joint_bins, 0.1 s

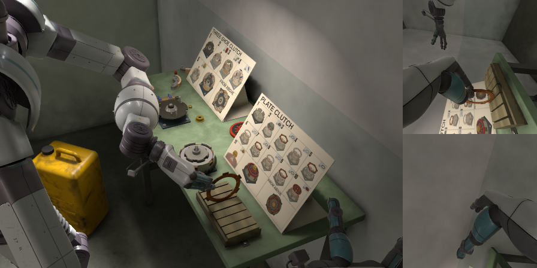R joints 22 34 32 95 79 -52 62, 700 -599 1232, 66 74 11, 74 -62 -24, 119, tips 21 -14 152, 30 130 154, 6 130 155. L joints 62 26 -94 124 -16 -65 25, 518 -165 975, 80 2 -60, -22 94 -25, 0, tips 21 -49 152, 25 -65 154, 9 -54 83. Torso joints 561. Camera 264 -1004 1827, 21 77 -61, 96 -26 0

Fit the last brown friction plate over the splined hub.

128 128 128 128 128 128 128 255 128 128 128 128 128 128 128 128 128 135 130 126 133 137 125 121 0 128 128 128 128 128 128 128 128 127 127
